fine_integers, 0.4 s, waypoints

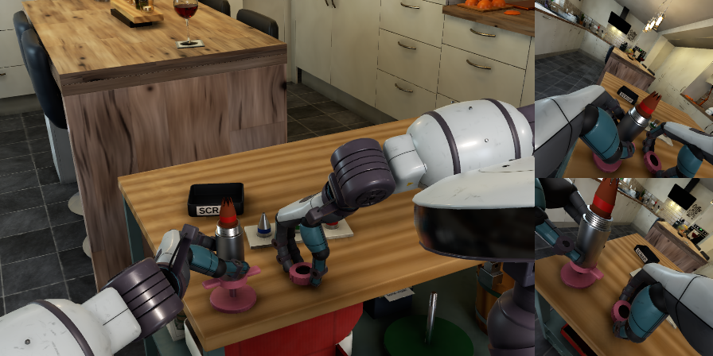R 698 -32 24, 0 0 -100, 96 27 0, 42, tips 22 23 153, 31 86 155, 6 85 154. L 695 107 84, 22 -86 -47, -97 -25 0, 39, tips 21 -26 153, 30 -85 155, 5 -85 154. Camera -120 368 647, 83 -34 -44, -39 -92 -3
69769,-3196,2399,19011,25008,-72,4163,2150,2332,15312,3051,8588,15458,561,8483,15402,69544,10730,8449,17862,-13742,10763,3870,2137,-2585,15320,3000,-8470,15467,496,-8520,15370

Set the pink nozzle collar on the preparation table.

69770,-3196,2195,19015,25009,-74,2750,2150,2832,15262,3001,8237,15407,560,8287,15404,69560,10726,8448,17855,-13727,10759,2369,2437,-5782,14420,2956,-6469,14866,545,-7433,14998
